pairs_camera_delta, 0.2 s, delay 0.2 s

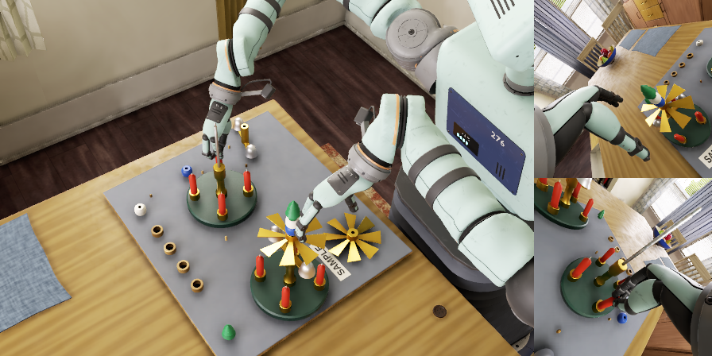R -101 -54 1286, -1 65 76, -51 65 -56, 0, tips 11 32 104, 20 43 106, 5 48 106. L 94 65 961, 0 65 76, 87 -38 32, 81, tips 13 10 103, 18 -89 104, 3 -90 105. Camera 1049, 0 -65 -76

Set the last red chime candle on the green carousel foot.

R: position x=-1 y=-1 z=+1 rotation rx=+0.4 ry=+0.4 rz=-0.3 grip=+4 thumb thumb_x=+0 thumb_y=-2 thumb_z=+0 index index_x=+0 index_y=+1 index_z=+0 middle middle_x=+0 middle_y=+1 middle_z=+0 | L: position x=-3 y=+0 z=+1 rotation rx=-0.1 ry=+0.1 rz=-0.1
